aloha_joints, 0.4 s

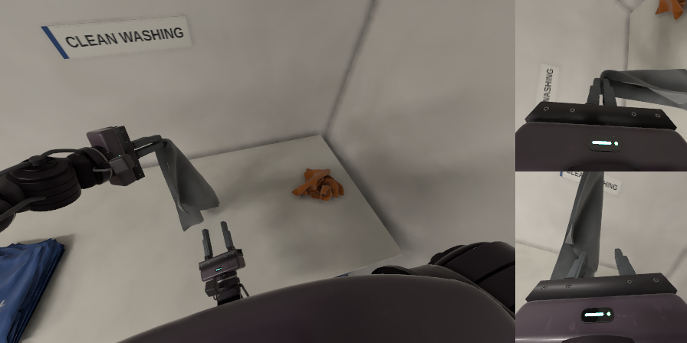R joints -22 2 -61 92 58 30 -22, 366 46 1091, 99 5 15, -1 -93 36, 50. L joints 98 80 -102 133 -19 -14 21, 523 129 1316, 73 -57 -38, -47 -1 -88, 5. Torso joints 939. Base. Head -15 52. Camera 125 -17 1643, 59 -16 -79, -26 -97 0
[1.711, 1.395, -1.777, 2.322, -0.330, -0.249, 0.369, 0.05, -0.382, 0.042, -1.063, 1.610, 1.007, 0.516, -0.388, 0.46, 0.939, 0.000, 0.000, 0.000, -0.262, 0.907]

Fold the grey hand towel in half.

[1.711, 1.393, -1.776, 2.321, -0.330, -0.250, 0.370, 0.07, -0.411, -0.081, -1.122, 1.691, 1.050, 0.238, -0.545, 0.46, 0.938, 0.000, 0.000, 0.000, -0.260, 0.908]
